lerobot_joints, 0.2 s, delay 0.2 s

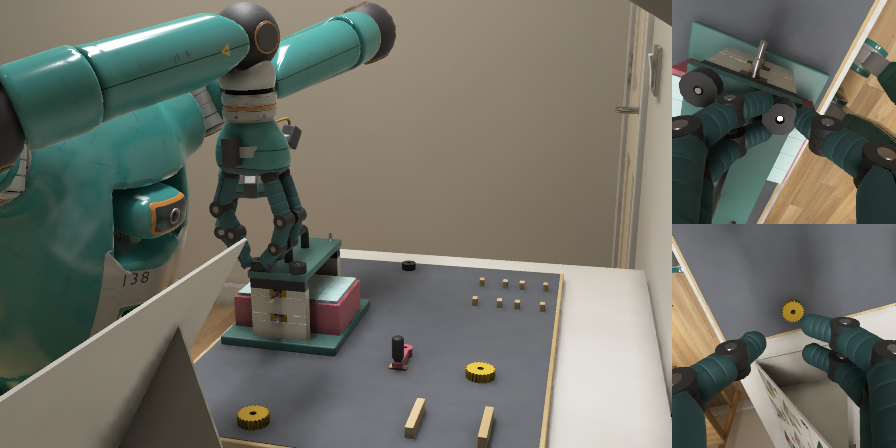R joints 115 72 -63 115 109 -100 78, 433 -172 1010, 0 1 -100, 100 -9 0, 24, tips 0 -21 146, 12 20 146, -12 20 147. L joints 132 41 -84 119 -72 79 -49, 337 -19 941, 1 1 -100, -89 -45 -1, 13, tips 0 15 145, 12 -15 146, -12 -15 146. Torso joints 400. Base. Camera 898 -932 1285, -42 87 -27, 90 43 -2
{"right_j1.pos": 115.3, "right_j2.pos": 72.1, "right_j3.pos": -63.3, "right_j4.pos": 115.3, "right_j5.pos": 109.1, "right_j6.pos": -99.6, "right_j7.pos": 77.5, "right_grip.pos": 19, "right_thumb_x.pos": 0.0, "right_thumb_y.pos": -21.1, "right_thumb_z.pos": 145.5, "right_index_x.pos": 11.5, "right_index_y.pos": 19.7, "right_index_z.pos": 146.3, "right_middle_x.pos": -11.5, "right_middle_y.pos": 20.4, "right_middle_z.pos": 146.9, "left_j1.pos": 132.2, "left_j2.pos": 41.2, "left_j3.pos": -83.6, "left_j4.pos": 119.1, "left_j5.pos": -72.2, "left_j6.pos": 78.7, "left_j7.pos": -49.4, "left_grip.pos": 10, "left_thumb_x.pos": 0.0, "left_thumb_y.pos": 14.7, "left_thumb_z.pos": 145.0, "left_index_x.pos": 11.5, "left_index_y.pos": -15.0, "left_index_z.pos": 145.8, "left_middle_x.pos": -11.5, "left_middle_y.pos": -15.4, "left_middle_z.pos": 146.1, "t1.pos": 400.0, "forward.pos": 0.0, "left.pos": 0.0, "turn_left.pos": 0.0}

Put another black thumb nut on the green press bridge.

{"right_j1.pos": 115.2, "right_j2.pos": 72.1, "right_j3.pos": -63.3, "right_j4.pos": 115.2, "right_j5.pos": 109.1, "right_j6.pos": -99.5, "right_j7.pos": 77.4, "right_grip.pos": 20, "right_thumb_x.pos": 0.0, "right_thumb_y.pos": -21.4, "right_thumb_z.pos": 145.6, "right_index_x.pos": 11.5, "right_index_y.pos": 20.1, "right_index_z.pos": 146.4, "right_middle_x.pos": -11.5, "right_middle_y.pos": 20.5, "right_middle_z.pos": 146.9, "left_j1.pos": 127.1, "left_j2.pos": 40.9, "left_j3.pos": -78.5, "left_j4.pos": 119.4, "left_j5.pos": -74.8, "left_j6.pos": 83.5, "left_j7.pos": -98.8, "left_grip.pos": 0, "left_thumb_x.pos": 0.0, "left_thumb_y.pos": -3.6, "left_thumb_z.pos": 136.3, "left_index_x.pos": 11.5, "left_index_y.pos": -0.5, "left_index_z.pos": 140.2, "left_middle_x.pos": -11.5, "left_middle_y.pos": -1.0, "left_middle_z.pos": 140.4, "t1.pos": 400.1, "forward.pos": 0.2, "left.pos": -0.2, "turn_left.pos": 0.0}
